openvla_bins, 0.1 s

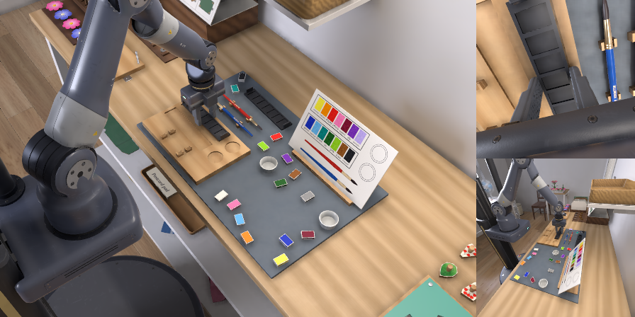R -90 -115 1428, 2 64 77, 80 -47 37, 37. Base. Camera 1056, -1 -65 -76

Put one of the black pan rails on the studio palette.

128 129 129 128 128 128 73 128 128 128
